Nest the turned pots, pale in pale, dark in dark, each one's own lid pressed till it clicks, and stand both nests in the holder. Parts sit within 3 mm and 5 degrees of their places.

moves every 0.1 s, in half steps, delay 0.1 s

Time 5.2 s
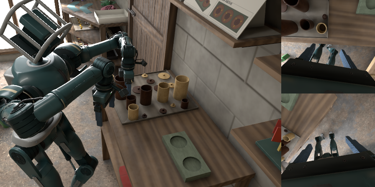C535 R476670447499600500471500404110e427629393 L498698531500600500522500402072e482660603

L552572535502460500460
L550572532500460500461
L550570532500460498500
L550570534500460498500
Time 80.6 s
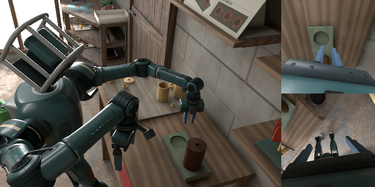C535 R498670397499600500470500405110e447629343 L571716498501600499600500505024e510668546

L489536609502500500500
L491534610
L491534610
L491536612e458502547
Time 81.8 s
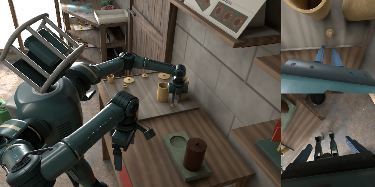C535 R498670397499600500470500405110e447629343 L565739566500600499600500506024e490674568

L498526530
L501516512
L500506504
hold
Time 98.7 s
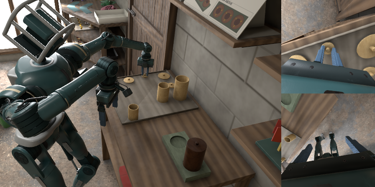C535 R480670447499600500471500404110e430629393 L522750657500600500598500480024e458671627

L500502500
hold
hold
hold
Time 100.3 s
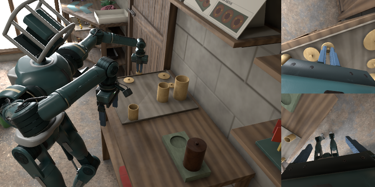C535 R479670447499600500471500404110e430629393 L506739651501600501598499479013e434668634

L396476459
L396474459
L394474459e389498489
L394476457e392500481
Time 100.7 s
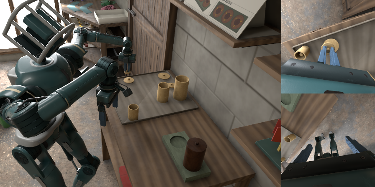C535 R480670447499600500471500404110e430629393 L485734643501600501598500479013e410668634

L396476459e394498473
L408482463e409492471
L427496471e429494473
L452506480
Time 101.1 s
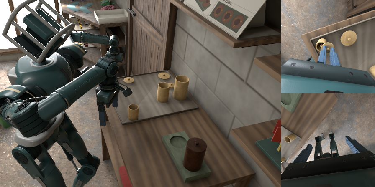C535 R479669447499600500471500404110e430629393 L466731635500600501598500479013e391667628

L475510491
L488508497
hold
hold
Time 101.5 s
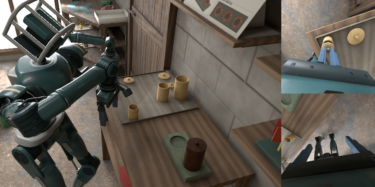C535 R480670447499600500471500404110e430629393 L462732634500600500598500479013e388667627

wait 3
L502510502
L502522504
L502526502
L500524500
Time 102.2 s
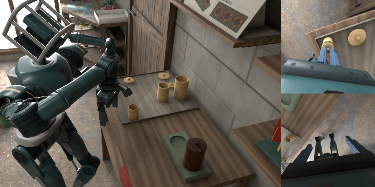C535 R480670447499600500471500404110e430629393 L463736635500600500598500479013e389667627

L500522500
L500520500
L500518500
L500522500
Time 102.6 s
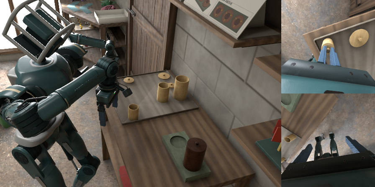C535 R479670447499600500471500404110e430629393 L463739635500600501598500479013e389667627

L500522502
hold
hold
L500500500e494510497
L503482494498500500500e496502500
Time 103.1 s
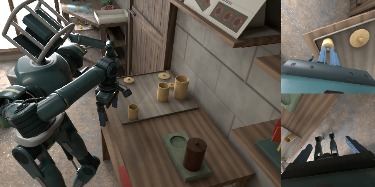C535 R479670447499600500471500404110e430629393 L463739635500600500598500479013e389668627

L511460473e500496500
L523446446
L535452424
L539470410
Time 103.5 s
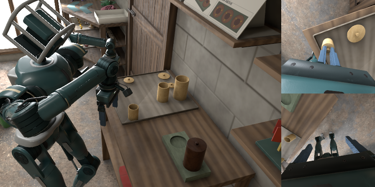C535 R479669447499600500471500404110e430629393 L466731627500600500598500479013e392667629

L542476404
L544476403e566506522
L544476403e580510522
L544476403
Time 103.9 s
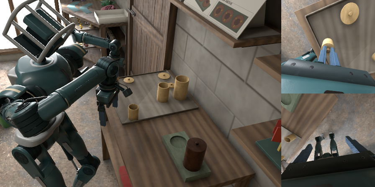C535 R480670447499600500471500404110e430629393 L474726608500600500598500479013e406667633

L542478402
L542478402498500500500
L544478405
L544476405
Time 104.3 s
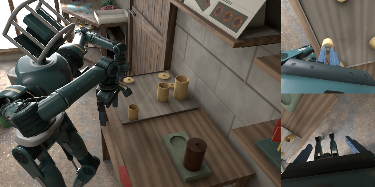C535 R480670447499600500471500404110e430629393 L483721588500600500598500479013e428667635

L544476403
L544476403
L544476403
L544478405
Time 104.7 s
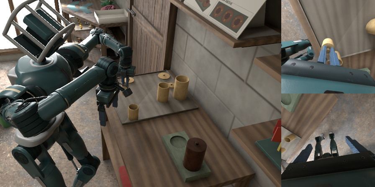C535 R480670447499600500471500404110e430629393 L492716568500600500598500479013e453666629

L542478404e606490440
L541480408e596484435
L533490425
L522502448
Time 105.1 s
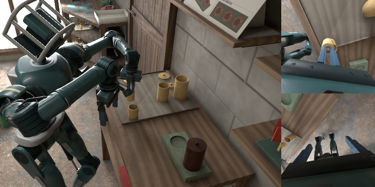C535 R480670447499600500471500404110e430629393 L500711548500600500598500479013e473664616

L514508471
L508508487
L502506496
hold
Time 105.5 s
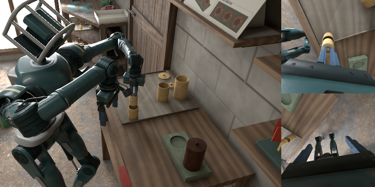C535 R480670447499600500471500404110e430629393 L503713543500600500598500479013e477664613

hold
hold
hold
L500510500
L500522500
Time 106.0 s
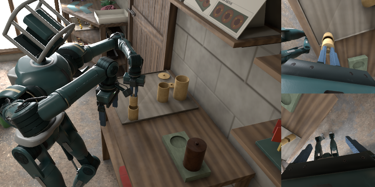C535 R480670447499600500471500404110e430629393 L503713543500600500598500479013e477665613

L498530502
L498532502
L500540500
L500548498
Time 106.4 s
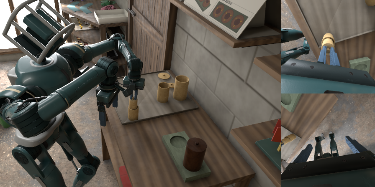C535 R480670447499600500471500404110e430629393 L503720543500600500598500479013e476667613

L500562500
L500570500
L500560500
L500544500
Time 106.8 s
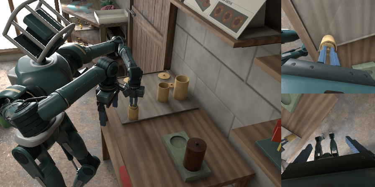C535 R480670447499600500471500404110e430629393 L503734543500600500598500479013e477671613

L502526500
L500514500502500500510
L500504500502500500507
hold
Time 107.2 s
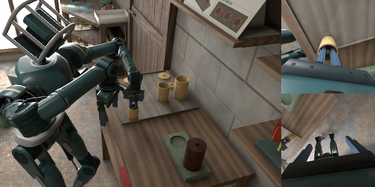C535 R480670447499600500471500404110e430629393 L503737543500600501598500479021e477672612

hold
hold
hold
L500490500498500500500
L500478500
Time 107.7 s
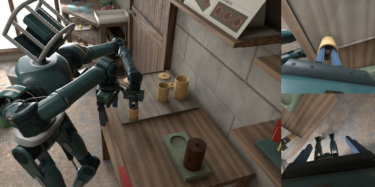C535 R480670447499600500471500404110e430629393 L503737543500600500598500479020e477672613

L500460500
L500448500e497478506
L500454500
L500468500
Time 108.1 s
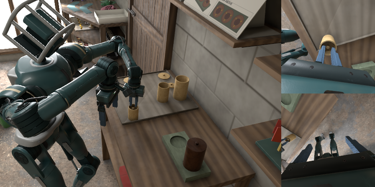C535 R480669447499600500471500404110e430629393 L503728543500600500598500479020e476669613

L500484500
hold
hold
hold
B499502497
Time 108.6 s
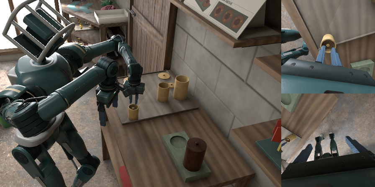C535 R480670447499600500471500404110e430629393 L503726543500600500598500479020e476668613

B494507488
B488514474
B482522461
B478529451
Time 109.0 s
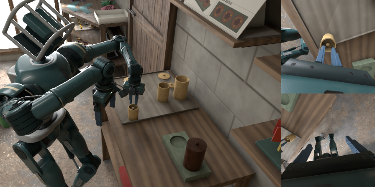C535 R473670448499600500465500406110e420629397 L503726542500600500596500473020e481668614

B475534443
B474536440
B474535440
B475533444
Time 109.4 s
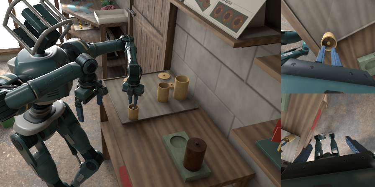C535 R457670453499600500450500413110e396629412 L502726540500600500590500457020e492668615

B479528452
B483522462
B489514475
B495506488
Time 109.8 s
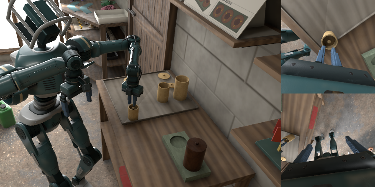C535 R446669457499600500440500420110e381629424 L501726539500600500585500447020e500668614

hold
hold
hold
hold
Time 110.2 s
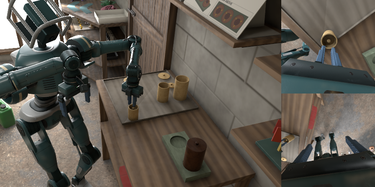C535 R446670457499600500440500420110e380629424 L501726539500600500585500447020e500668614

hold
hold
L510496515500500500504
L524492533
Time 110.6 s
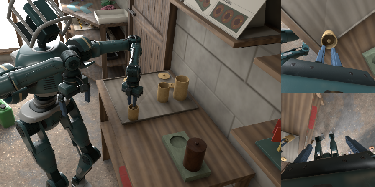C535 R446670457499600500440500420110e380629424 L501725540500600500584500446020e500668615

L543486560
L559480580
L566478591500502500500
L568478591
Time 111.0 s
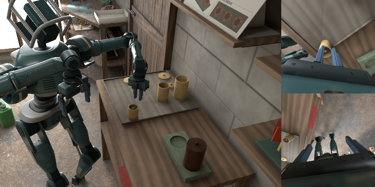C535 R446670457499600500440500420110e380629424 L512722554500600499584500446024e492667627

L568478591
L568476591
L565476593
L567478593502502498500
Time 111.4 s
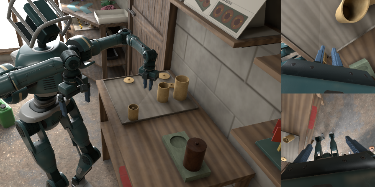C535 R446670457499600500440500420110e380629424 L526717573500600499584500446024e484667636

L567478593
L568478591
L567480593
L567484593502502500500
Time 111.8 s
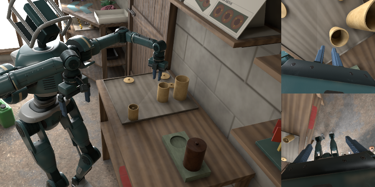C535 R446670457499600500440500420110e380629424 L540712592500600499583500445024e481666639

L567490593
L568500591
L566518589
L561538580
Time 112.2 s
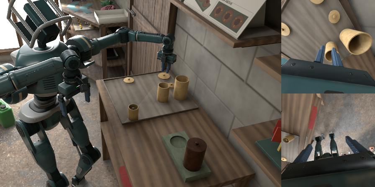C535 R446670457499600500440500420110e380629424 L554712611499600499583500444024e484666637

L552566567
Re500500500 L544588554502502498500e525506475
L537600547
L535598543
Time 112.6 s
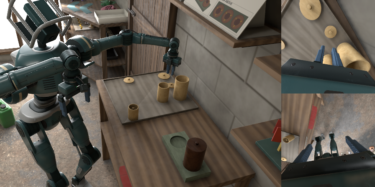C535 R446670457499600500440500420110e380629424 L564728623500600499583500444024e489668631

L524588531
L518566520
L509540509
L503522504
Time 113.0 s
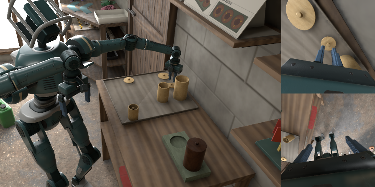C535 R446670457499600500440500420110e380629424 L568743628500600500583500444024e494673624

hold
hold
hold
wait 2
L502514500
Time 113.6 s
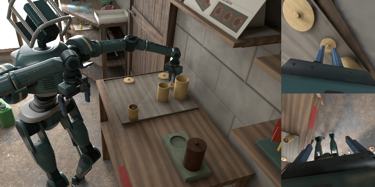C535 R446670457499600500440500420110e380629424 L568744628500600500583500444024e494673624

L502528500
L502532498
L500524500
L500512500
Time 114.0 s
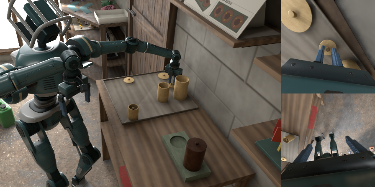C535 R446670457499600500440500420110e380629424 L568749628500600500583500444024e495676622

hold
hold
L500500500500500500476
hold
hold
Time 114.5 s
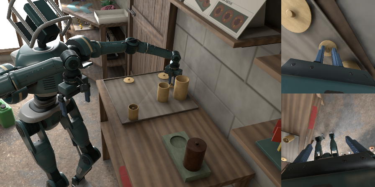C535 R446670457499600500440500420110e380629424 L568750628500600500583500444018e496676622

L500502500
hold
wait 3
L500498500
L496484498
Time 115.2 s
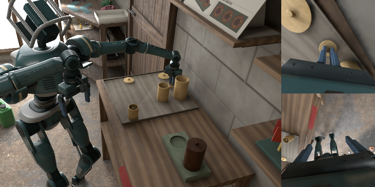C535 R446670457499600500440500420110e380629424 L568749628500600500583500444013e496676622

L488468497
L465462490
L442466479
L423472471
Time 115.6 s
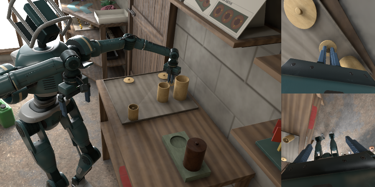C535 R446670457499600500440500420110e380629424 L562743626500600500583500444013e488671632

L410476461
L403478452
L404480446
L406480442
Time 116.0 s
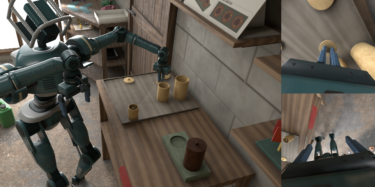C535 R446670457499600500440500420110e380629424 L543738617501600501583500444013e474666644

L411480437e456494529
L416478429e465500520
L423478424
L427480419
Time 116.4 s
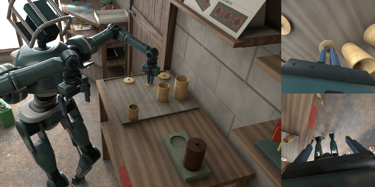C535 R446670457499600500440500420110e380629424 L525734603501600501583500444013e466664649

L434480413
L441478408
L447478405498500502500
L455480402
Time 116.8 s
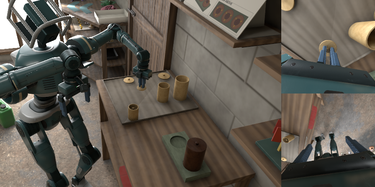C535 R446670457499600500440500420110e380629424 L512729585500600501583500444013e470665647

L462480399
L468480395
L475480394
L483480393
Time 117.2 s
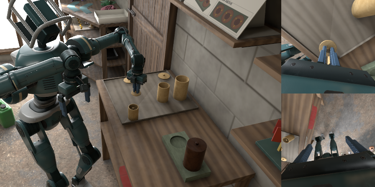C535 R446670457499600500440500420110e380629424 L505725564500600501583500444013e484668636

L487480394e577506413
L493490408
L496502431
L497510457
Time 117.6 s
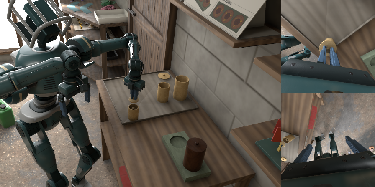C535 R446670457499600500440500420110e380629424 L503723545500600501583500444013e497669620

L498510480
L501506492
hold
hold
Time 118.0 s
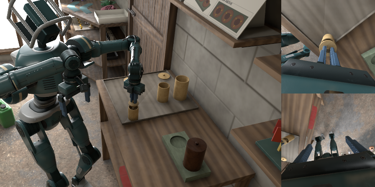C535 R446670457499600500440500420110e380629424 L503724542500600500583500444013e499670617

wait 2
L500510500
L500522500
L500528500
L500526502
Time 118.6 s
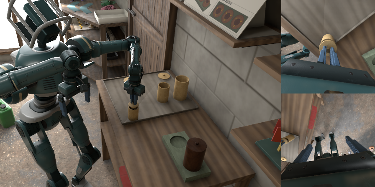C535 R446670457499600500440500420110e380629424 L503727542500600500583500444013e499671617

L500522500
L500520500
L500518500
L500522500
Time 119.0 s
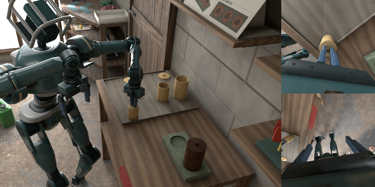C535 R445669457499600500440500420110e380629424 L503730542501600500583500444013e498672617

hold
L500518502
hold
hold
L502498502500500502500
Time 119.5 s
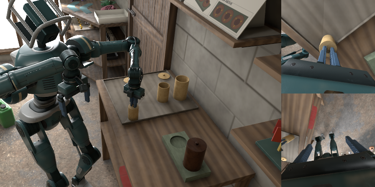C535 R445670457499600500440500420110e380629424 L503731542500600500583500444013e498672617

L505478507
L522448521
L538428539
L554428555
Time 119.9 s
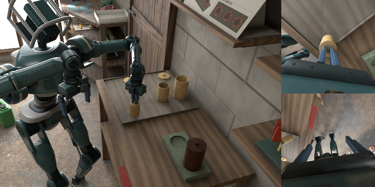C535 R446670457499600500440500420110e380629424 L507722547500600500583500444013e496670621

L563438566
L568442571
L568444571
L568444569
